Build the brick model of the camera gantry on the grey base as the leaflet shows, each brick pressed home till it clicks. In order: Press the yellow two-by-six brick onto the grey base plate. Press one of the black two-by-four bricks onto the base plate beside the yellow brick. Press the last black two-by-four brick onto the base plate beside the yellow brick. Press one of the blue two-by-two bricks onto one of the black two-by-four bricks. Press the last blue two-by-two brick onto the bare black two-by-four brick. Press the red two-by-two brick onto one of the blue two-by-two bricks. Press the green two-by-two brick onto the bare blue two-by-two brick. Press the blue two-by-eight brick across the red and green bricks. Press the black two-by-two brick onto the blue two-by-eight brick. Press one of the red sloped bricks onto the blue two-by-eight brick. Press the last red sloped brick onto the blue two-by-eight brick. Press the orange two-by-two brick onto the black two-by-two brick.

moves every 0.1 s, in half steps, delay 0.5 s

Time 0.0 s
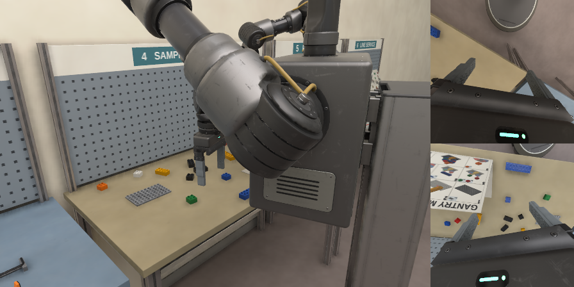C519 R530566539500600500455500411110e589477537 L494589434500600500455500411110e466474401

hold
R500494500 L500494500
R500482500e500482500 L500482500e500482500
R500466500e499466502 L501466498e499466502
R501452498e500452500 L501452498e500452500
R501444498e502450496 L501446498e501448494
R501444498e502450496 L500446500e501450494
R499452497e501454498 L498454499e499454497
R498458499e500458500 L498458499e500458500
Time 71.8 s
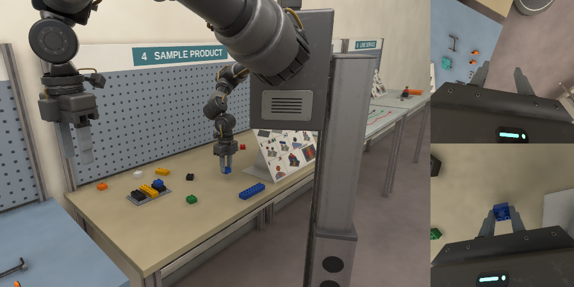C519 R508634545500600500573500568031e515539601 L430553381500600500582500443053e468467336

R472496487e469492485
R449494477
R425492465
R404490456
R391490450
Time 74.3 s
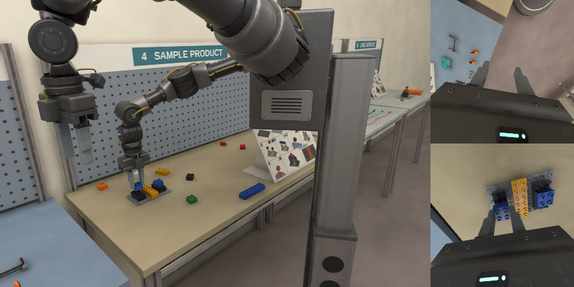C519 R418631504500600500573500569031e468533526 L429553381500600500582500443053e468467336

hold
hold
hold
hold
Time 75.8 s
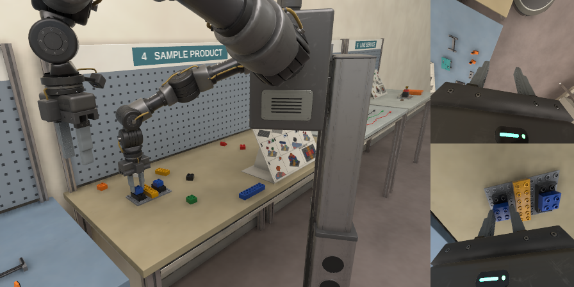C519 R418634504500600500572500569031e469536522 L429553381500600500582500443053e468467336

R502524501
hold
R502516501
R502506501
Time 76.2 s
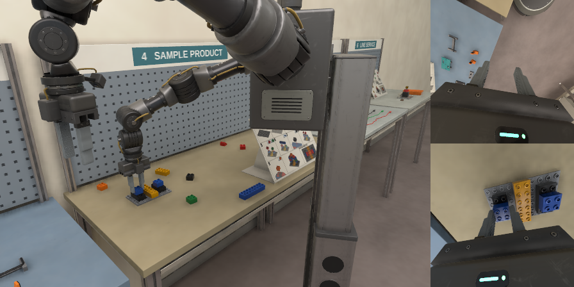C519 R418635504500600500572500569031e470537521 L430553381500600500582500443053e468467336

R502500501
R502496501
R503494500
hold
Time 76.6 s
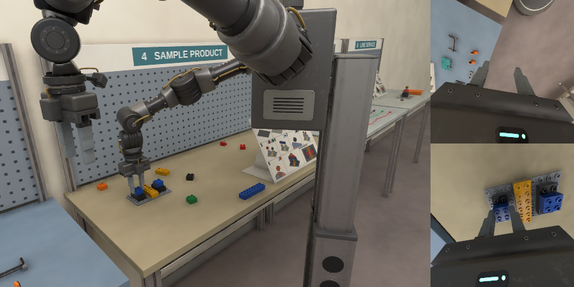C519 R418636504499600500572500569031e470538518 L430552380499600500582501443053e468467336

hold
hold
hold
R499504502
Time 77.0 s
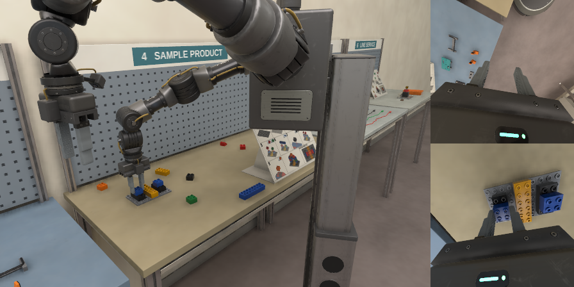C519 R418636504500600500572500569031e470537521 L429553381500600500582500443053e468467336

R500508500500500500523
R501504498
hold
R500498500
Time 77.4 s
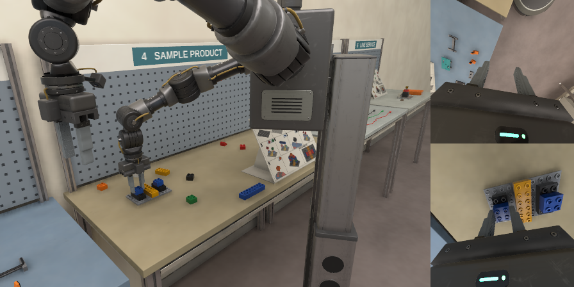C519 R418635504500600500572500569031e470537522 L429553381500600500582500443053e468467336

hold
hold
hold
hold
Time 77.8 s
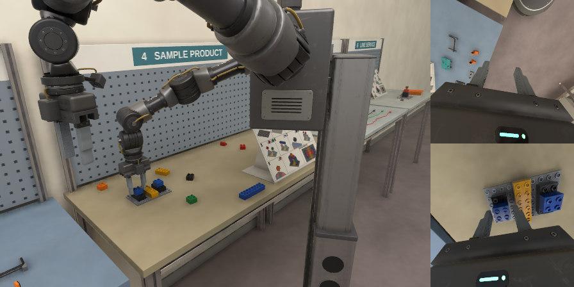C519 R418636504500600500572500569052e470538521 L430553381500600500582500443053e468467336

hold
hold
R500488500
R502474501
R505462507
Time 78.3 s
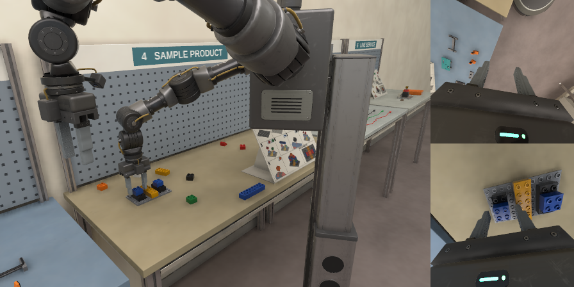C519 R418636504500600500572500569054e470537521 L429553381500600500582500443053e468467336

R511460514
R529466537500496500500
R550478559498494499500
R570490582498490499500e523486634
R580498595498488499500e536486637
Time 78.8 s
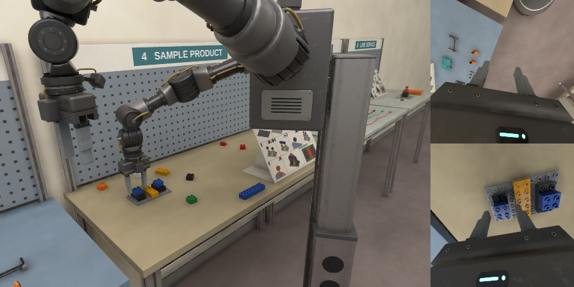C519 R418633504500600500572500569054e469536524 L429553381500600500582500443053e468467336

R586500600500484500500
R587500599500484500500
R586502598500482497500
R586504598500482497500
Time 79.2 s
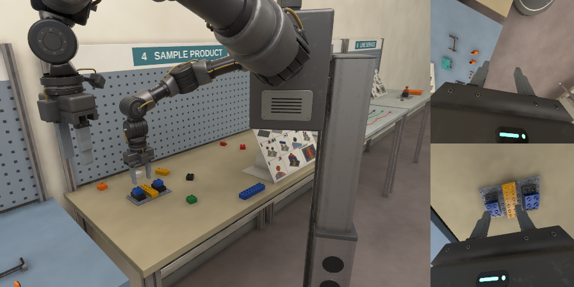C519 R424627510500600500571500571054e469531541 L429553380500600500582500443053e468467336

R587502599500482497500
R586502600500484500500
R584502599500484500500
R586502598498484499500e586482578
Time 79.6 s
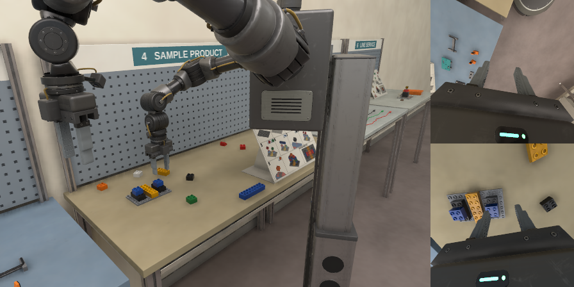C519 R441626530499600500563501578054e478528569 L429553381500600500582500443053e468467336

R584500596498484499500e587476570
R584500596500484500500e594478566
R584502596500482500500e603486560
R583500598500482500500e602482552
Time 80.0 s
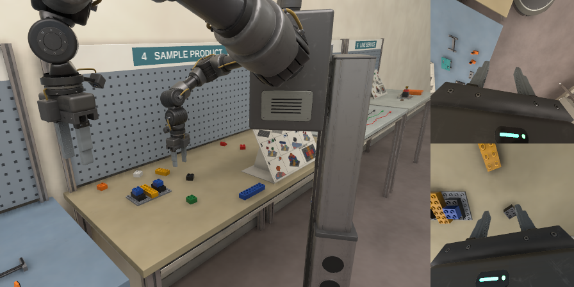C519 R458626551499600500553500585054e493526590 L429553381500600500582500443053e468467336

R584500599500484500500e601480543
R586500598500484500500e606484537
R586502598500484500500e607486530
R584502596500484500500e600484522
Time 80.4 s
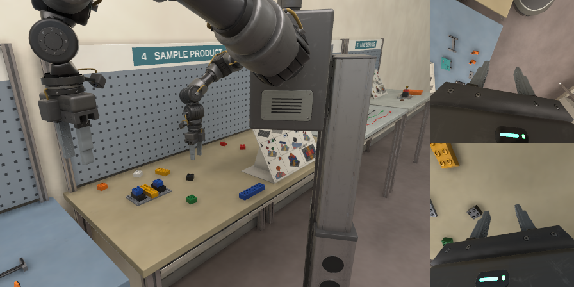C519 R476627571500600500543500590054e512522605 L429553381500600500582500443053e468467336

R584500599501482498500
R583500598501482498500
R586502598500484500500
R584500596500484500500
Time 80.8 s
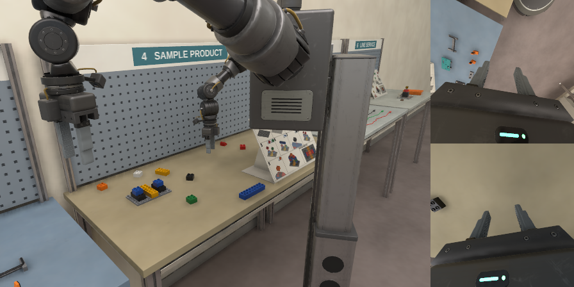C519 R493627591500600500531500595054e534518615 L429553381500600500582500443053e468467336

R586500598500484500500
R581502594500484500500
R574510586500488500500
R560516572502492501500
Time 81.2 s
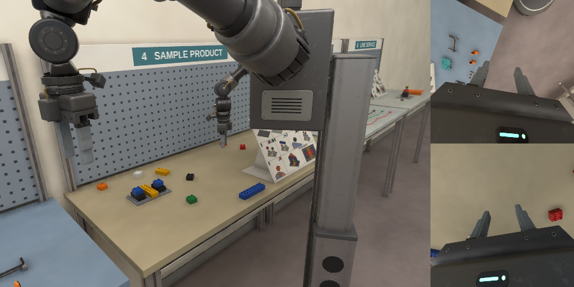C519 R510627612500600500519500598054e554515619 L430553381500600500582500443053e468467336

R539520547
R520518524
R505512507
R503508503
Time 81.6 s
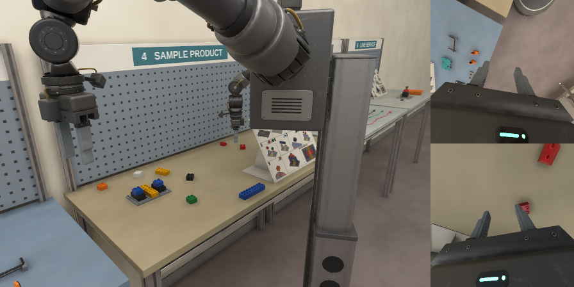C519 R528628632500600499508501600054e568513619 L430553381500600500582500443053e468467336

hold
hold
hold
hold
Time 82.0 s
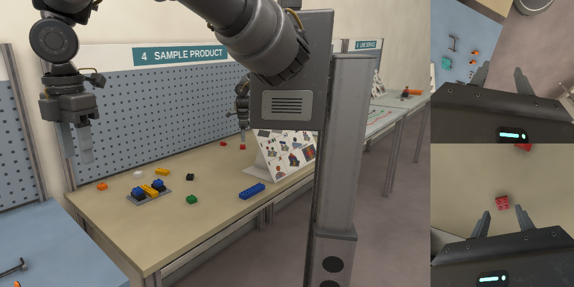C519 R536631642500600500504500600054e569514618 L430553381500600500582500443053e468467336

hold
R498500499
hold
hold
hold
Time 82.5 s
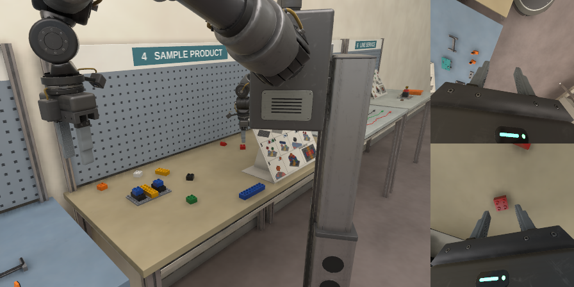C519 R537633643500600500504500600054e569515618 L430553381500600500582500443053e468467336

R496514499500498500500
R494528498
R495540496
R498540499
R500530500
R500518500500498500460
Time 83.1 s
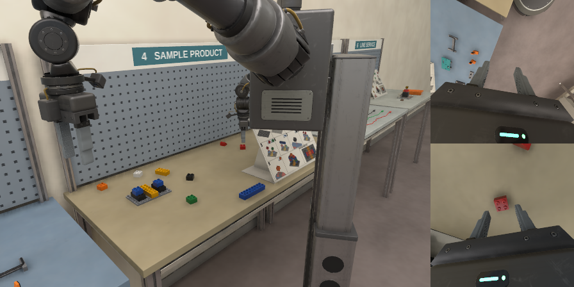C519 R536633643500600500504500600054e568515618 L429553381500600500582500443053e468467336

R500508500500498500460
R500504500500500500460
R500502500500500500462
hold
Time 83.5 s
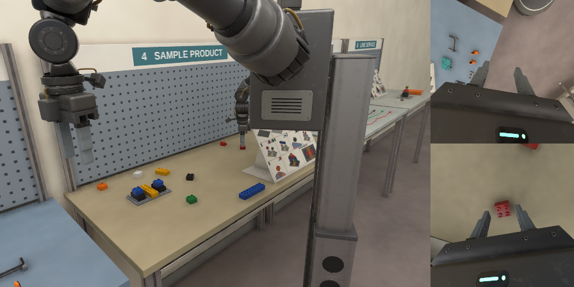C519 R535640642500600500503500600054e563519618 L429553381500600500582500443053e468467336

hold
R500500500
R500490500
R500478500
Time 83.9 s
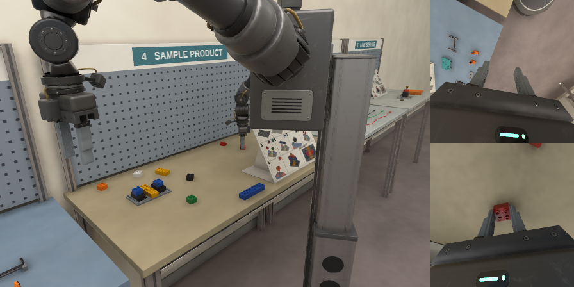C519 R535642642500600500503500600031e561520618 L430553381500600500582500443053e468467336

R500462500
R501458498
R501472498
R500488500
hold
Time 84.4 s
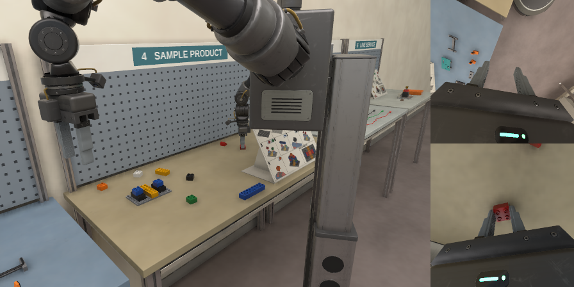C519 R535642642500600500503500600031e562520618 L429553381500600500582500443053e468467336

hold
hold
R496498492
R487496481
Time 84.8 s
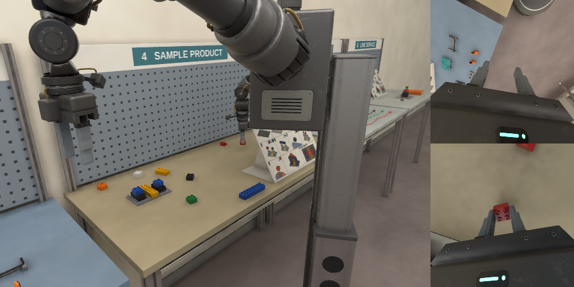C519 R536635642500600500503500600031e566516619 L430553381500600500582500443053e468467336

R469494462500498500500
R451494443500494500500
R432492422500488500500
R422490409500484500500
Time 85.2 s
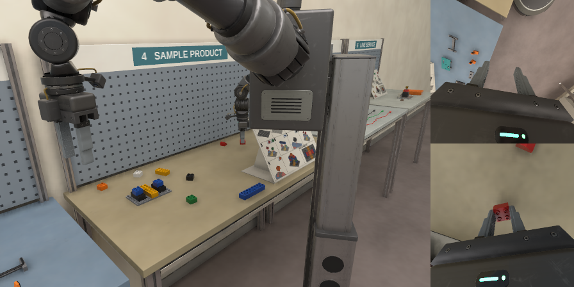C519 R535634642500600500503500600031e567516619 L429553381500600500582500443053e468467336

R417488399500482500500
R417488399500480500500e432506499
R417488399498478499500e421508495
R417488399498478499500e417510492
